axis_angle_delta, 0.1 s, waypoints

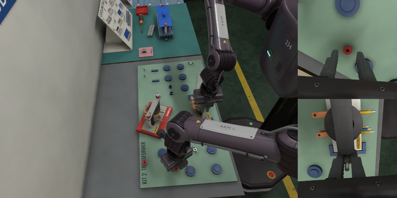R 384 58 870, 0 0 -100, -100 -1 0, 12. L 539 290 834, 0 0 -100, -86 -50 0, 33. Base. Camera 587 587 1659, 4 -61 -79, -100 4 -9

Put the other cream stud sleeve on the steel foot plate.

right position: 0.0 0.0 -0.1; rotation: -0.08 0.05 -1.00 0.1; gripper: 2.5
left position: -0.1 0.0 0.0; rotation: -0.07 0.12 -0.99 0.4
base: 0.0 0.0 0.0
